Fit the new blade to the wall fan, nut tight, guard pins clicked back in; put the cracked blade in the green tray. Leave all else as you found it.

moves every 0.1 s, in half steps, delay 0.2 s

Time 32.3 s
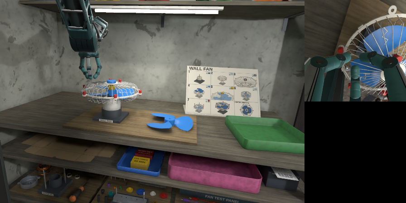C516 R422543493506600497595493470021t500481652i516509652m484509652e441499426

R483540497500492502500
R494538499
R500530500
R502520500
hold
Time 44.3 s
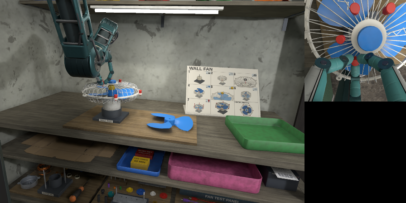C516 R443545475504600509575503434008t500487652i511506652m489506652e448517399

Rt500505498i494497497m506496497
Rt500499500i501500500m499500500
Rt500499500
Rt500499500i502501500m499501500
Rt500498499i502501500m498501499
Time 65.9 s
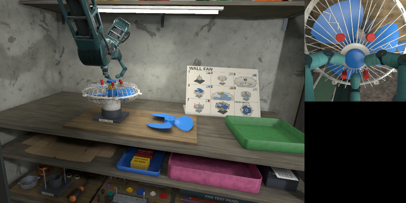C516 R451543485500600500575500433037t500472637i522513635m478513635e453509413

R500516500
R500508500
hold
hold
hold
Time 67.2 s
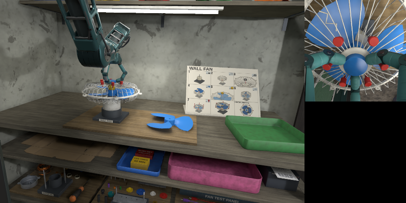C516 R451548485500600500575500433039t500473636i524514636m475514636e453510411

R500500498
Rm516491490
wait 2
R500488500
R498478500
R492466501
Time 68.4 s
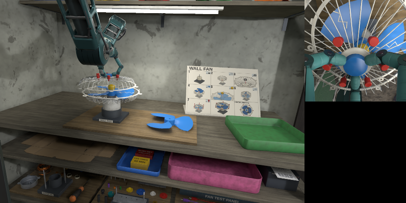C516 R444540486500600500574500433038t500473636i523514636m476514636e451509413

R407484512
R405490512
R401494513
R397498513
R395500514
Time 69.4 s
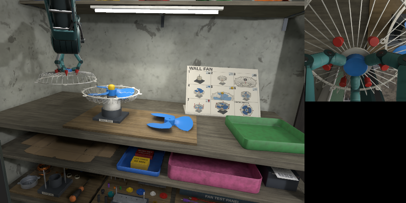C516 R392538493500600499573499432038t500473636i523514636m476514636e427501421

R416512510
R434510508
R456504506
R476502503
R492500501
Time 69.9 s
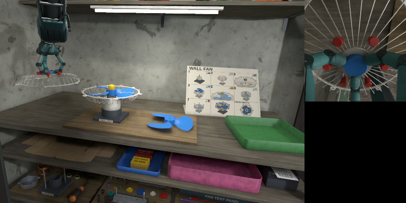C516 R372542495500600499573499432038t500473636i523514636m476514636e415492425

hold
R500496500
hold
R500500498
R500506500e500508500
R502516500e500518500
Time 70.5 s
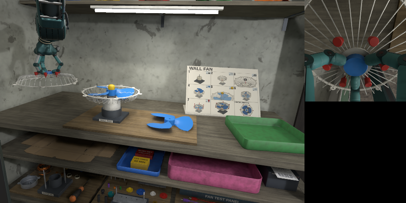C516 R369542496500600500573500432038t500473636i523514636m476514636e413490426

R502530500e500532500
R502542500t500512492i483491490m516492491e500542500
R500552500e500546500
R500552500e500546500
R500546498e500546500
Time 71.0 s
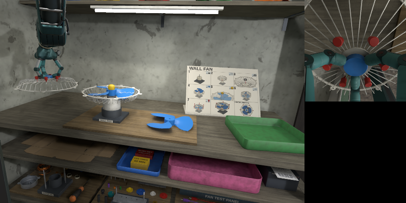C516 R369549496500600500573500432038t500473636i523514636m476514636e413496426

R500544498e500546498
R500542500e500544500
R500542500i483492490m517492491e500544500
R500542500i483492490m517492491e500546500
R502544500i483492490m517492491e500546500
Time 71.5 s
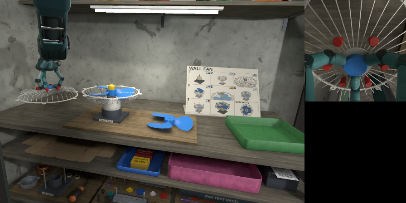C516 R369562496500600500573500432038t500473636i523514636m476514636e413508426

R502544498i483492490m517492491e500546500
R500542498i483492489m517492490e500544500
R500542500i483492489m517492490e500544500
R500536500i483492489m517492490e500544500
R500526500i483492490m517492491e500540500
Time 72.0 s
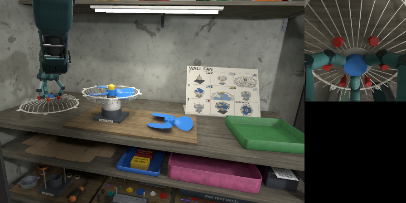C516 R369574496500600500573500432038t500473636i523514636m476514636e413520426

R500514500i483492490m517492491e500524500
Ri483492489m517492490
Ri483492489m517492490
Ri483492489m517492490
Ri483492489m517492490
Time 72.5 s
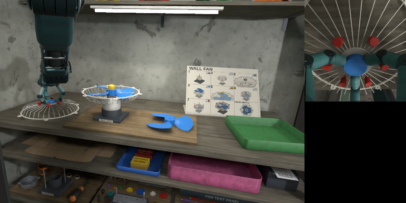C516 R369580496500600500573500432038t500473636i523514636m476514636e413528426

Ri483492489m517492490
R500506500i483492489m517492490
R502516500i483492489m517492490
R502520500i483492489m517492490
R502518500i483492489m517492490
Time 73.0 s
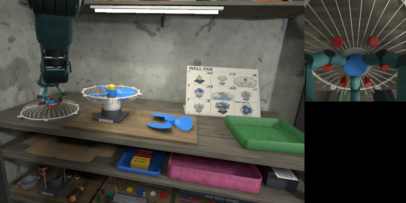C516 R369581496500600500573500432038t500473636i523514636m476514636e413528426

R500514500i483492489m517492490
R500512500i483492489m517492490
R500508500i483492489m517492490
Ri483492490m517492491
Ri483492490m517492491
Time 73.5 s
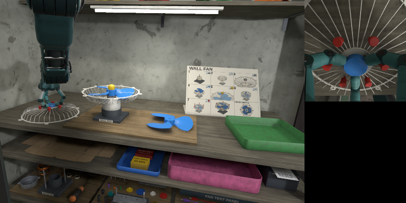C516 R369585496500600500573500432038t500473636i524514636m476514636e413528426

Ri483492490m517493491
Ri483492490m516493491
Rt500506497i492496496m508496497
Rt500499500i499500500m501500500
R500500498i501500500m499500500
Rt500498500i501501500m499501500
R500500500t500498500i502501500m498501500
Rt500497500i503501500m497502501
R500498500t500495502i505503503m495503504
Ri504502503m497502503
hold
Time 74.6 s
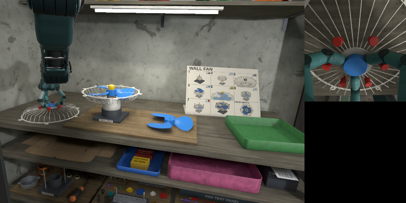C516 R369585496500600500573500432045t500470636i527515637m473516637e413528426

hold
R500500500
R500490500
R500476500
R500462500
R500458500
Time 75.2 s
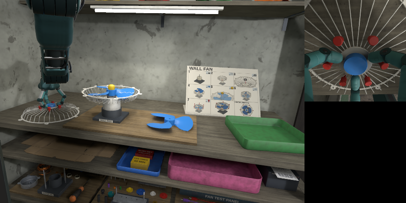C516 R369584496500600500573500432052t500466638i530517639m471517639e413528426

R500466500
R500478500
R500490500
hold
hold
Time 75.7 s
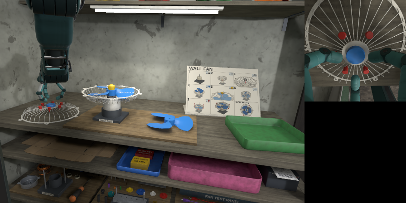C516 R369576496500600500573500432052t500466638i530517639m470517639e412527426

hold
hold
hold
R502500502
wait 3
Rt500498502i502501502m498501502
Rt500487510i511506509m489506509
Rt500472514i526515514m473515514
Rt500458512i537521511m463521511
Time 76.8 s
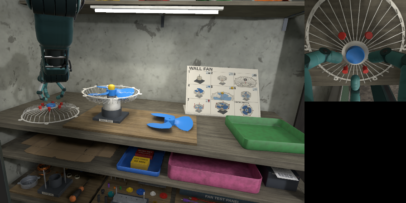C516 R369575496500600500573500432053t500466638i530517640m470517640e413527426

Rt500466506i533519504m467519504
Rt500479500
Rt500490499
Rt500495499
hold
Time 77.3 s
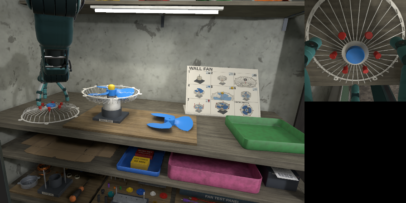C516 R369575496500600500573500432145t500421654i571541653m429541653e413527426

R500498500t500504500i498499500m502499500
R500490500t500515500i493496500m507496500
R500482500t500512500i490494500m511494500
R500482500t500509500i490494500m510494500
R500486500t500505500i490494500m510494500
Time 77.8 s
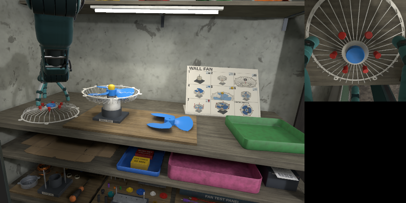C516 R369575496500600500573500432144t500421653i570541653m430540653e412527427

R500492500t500504500i490494500m510494500
Rt500504500i490494500m510494500
Rt500505500i490494500m510494500
Rt500507500i490494500m510494500
Rt500508500i490494500m510494500
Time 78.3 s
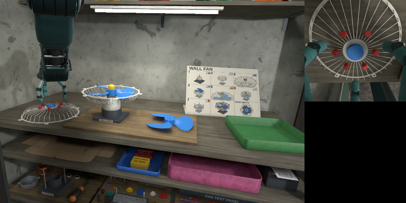C516 R369572496500600500573500432111t500433653i554531653m446531653e412526427

R500498500t500508500i490494500m510494500
R500488500t500508500i490494500m510494500e500490500
R500476500t500509500i490494500m510494500e500476498
R500462500t500509500i489494500m511494500e500464498
R500454498t500511500i489494500m511494500e500460500
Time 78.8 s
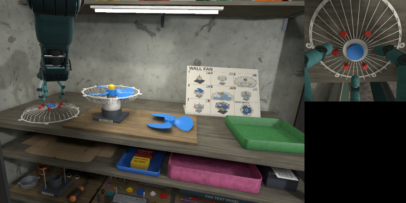C516 R369571496500600500573500432082t500444653i540523653m461523653e412526427

R500452498t500512500i495497500m505497500e500460500
R500456500t500513500i495497500m505497500e500460500
R500458500t500513500e500460500
R500462500t500504498i493496498m507496498e500460500
R500462500t500509497i486492495m514492495e500460500
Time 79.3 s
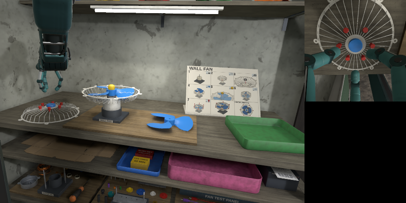C516 R369561496500600500573500432054t500459653i528516653m472516653e412516427

R502462500t500514494i480488491m520489491e502462498
R502460500t500500501i503502501m497502501e502462500
R500460500t500498502i510506504m490506504e500462500
R500462500e500462500
R500464498t500499501e500462498
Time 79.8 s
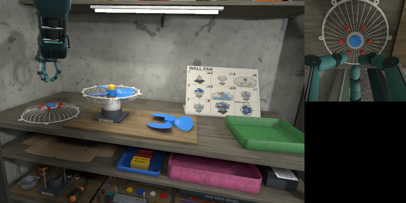C516 R369549496500600500573500432017t500477649i512507647m488507647e412505427

R500460498e500460498
R500458500e500458500
R500460500e500458500
R500468500e502460498
R500480500e502470498
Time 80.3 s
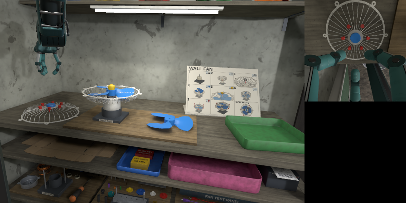C516 R369539496500600500573500432041t500471652i525514652m475514652e412495427

R500492500e502486498
hold
hold
hold
R522498496
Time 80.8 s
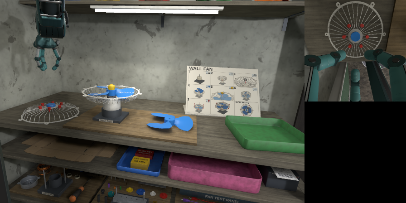C516 R369534496500600500573500432041t500471652i525514653m475514652e412489427

R546498493
R575502490
R593504486
R603508487500508500500
R605508486500516500500
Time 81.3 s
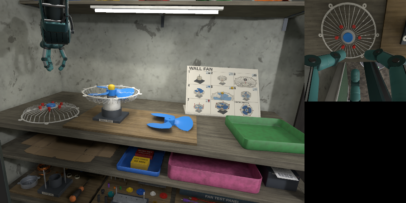C516 R377534495500600500573500432041t500471652i525514653m475514652e417494425

R605512484498520500500
R605514484498520498500
R605514486500520498500
R605514486500520498500
R607516486500520500500
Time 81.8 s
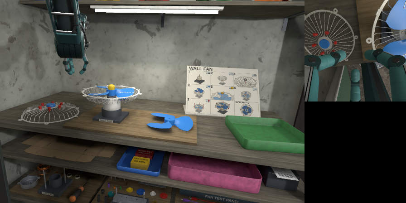C516 R408537491500600500563501422041t500471652i525515653m475514652e431504418

R605516486500520500500
R605514486500522498500
R603514487498520498500
R593514486498518498500
R579512489500516500500
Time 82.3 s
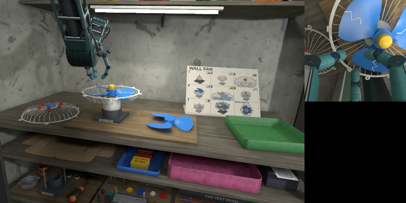C516 R435541487500600501547501412041t500471652i525515653m475514652e443510412

R553508492500510500500
R530504496500506498500
R512500500
R506500499
hold
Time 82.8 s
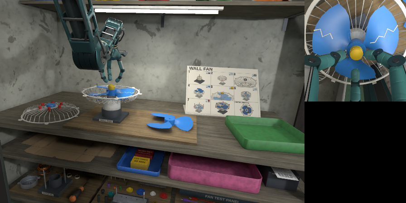C516 R451543485500600500537500407042t500471652i525515653m475514652e450512409

hold
hold
R498516500
R498532500
R498534498
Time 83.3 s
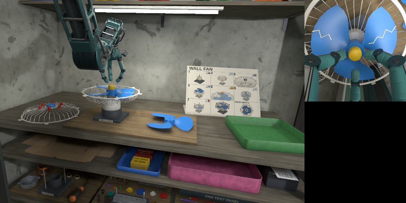C516 R451543485500600500537500407042t500471652i525515653m475514652e450512409

R500526498
R500522498
R500516500
R500508500
hold
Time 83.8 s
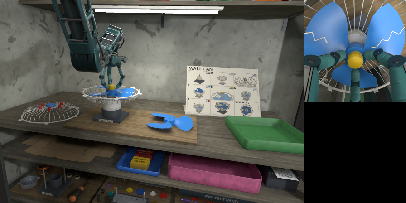C516 R451551485500600500537500407042t500471652i525515653m475514652e450513406

hold
Rt500502500i497499500m502499500
Rt500505500i496497500m504498500
hold
Rt500505500i495497500m504497500
Rt500505500i495497500m504497500
Rt500505500m504497500
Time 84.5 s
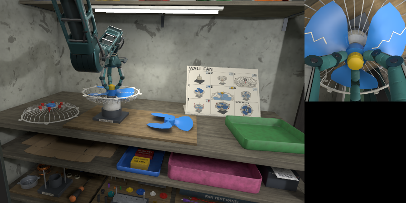C516 R451552485500600500538500407034t500475652i522513653m478513652e450514406

Rt500502500i499500500m502499500
Rt500512494i484491491m516491491
Rt500524486i469482478m530483478
Rt500526485i466481475m532481476
R500498500t500522488i471483480m529484480
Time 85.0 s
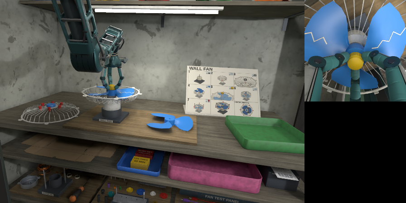C516 R451552485500600500538500407026t500479652i519511652m482511652e450514406

hold
hold
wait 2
R500494498
hold
Rt500523488i470483479m531483479
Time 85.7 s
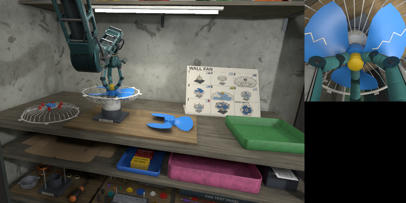C516 R451552485500600500538500407024t500481651i518510652m482510652e450514406

Rt500526485i466481475m534481475
Rt500529482i463479470m537479470
R500494498500494502500t500530481i462478468m538478468
R500494498500464502500
R500494498500430500500i462479469
R500494498500410500500
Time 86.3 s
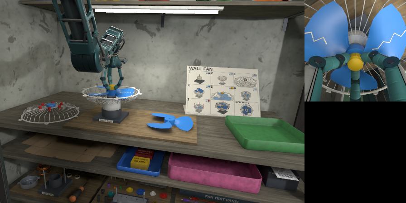C516 R451552485500600500539500408023t500481651i517510651m482510652e450514406

R500494498500408500500
R500494498500408502500
R500494498500414502500
R500494498500444502500
R502494498500478500500
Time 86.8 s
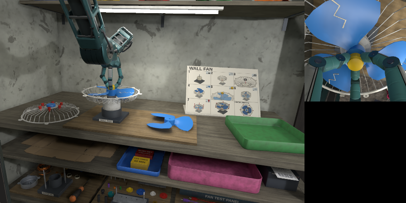C516 R451552485500600500594500466023t500481651i517510651m482510651e454508414

hold
hold
Rt500523487i470483479m531483478
Rt500508497i489494495m512493495
Rt500499500i500500501m500500501
Rt500499500i501500500m499500500
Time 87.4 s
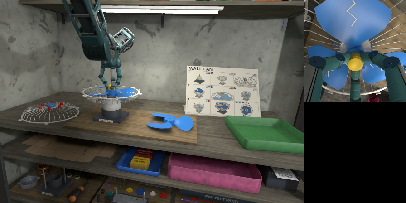C516 R451552485500600500598500483024t500481651i517510651m482510652e455505418

Rt500499499i501501499m499501499
Rt500499499i501501499m499501499
Rt500495499i505503499m496502499
Rt500488500i511506500m490506500
Rt500488501i509505500m491505500
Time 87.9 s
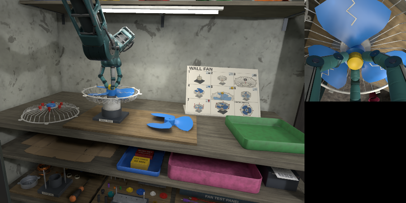C516 R451551485500600500598500482031t500477651i520512652m479512652e455505418

Rt500493501
hold
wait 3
R500502500
hold
R500502500
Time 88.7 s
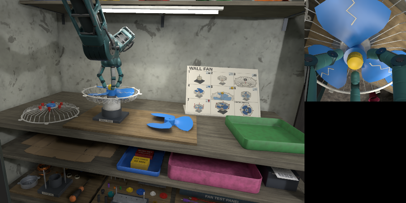C516 R451551485500600500598500482052t500466652i530517652m470517652e455505418

hold
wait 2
R530500521
R554500539
R546498528
R518500499
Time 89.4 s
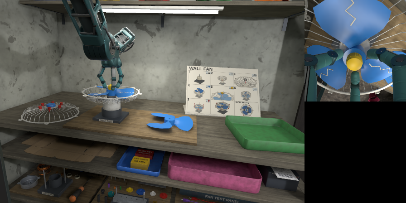C516 R451552485500600500598500483053t500466652i530517652m470517652e456504419

R494498481
R481498473
R479500463
R487500454i500500501
R503500453t500504499
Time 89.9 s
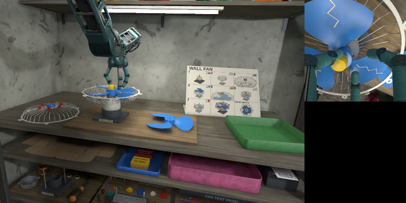C516 R458552488500600501598500482053t500465652i530517652m470517652e459503420

R511500459t500506499
R488500468t500507499
R461500479
R457502500t500501500
R474500521t500498500
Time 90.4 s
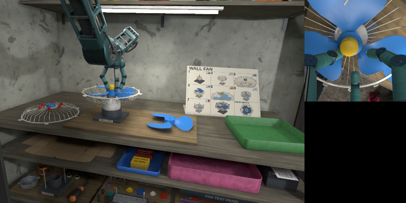C516 R455551478500600501598500482052t500466652i530517653m470517652e457509412

R477498531
R469500530i498499499
R461500520i496497498
R462500513i494496498
R479498528i493496498
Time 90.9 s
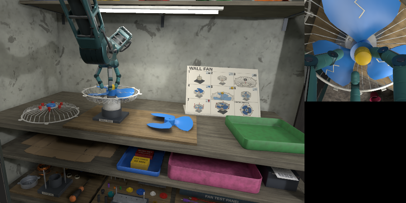C516 R448552482500600500598500482056t500466652i534520654m470517652e453508415

R500498545i494496498
R521498535i499500500
R535502512i501501501
R541500502
R545500512m503498500
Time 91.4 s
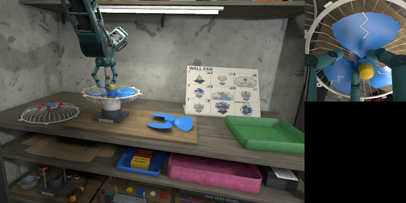C516 R444551489500600500598500482051t500466652i528516651m470517652e453503421

R537500524
R530500527m506496499
R534500506m507496499
R538500474
R519498462m501500500
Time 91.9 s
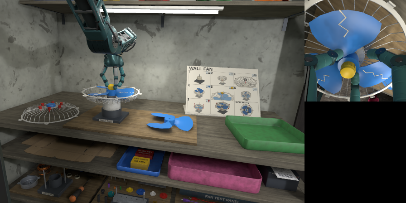C516 R453552492500600500598500482053t500466652i529517652m468518653e457499425

R493498465m499501500
R483500465
R488502456
R504502455t500506499
R509500460
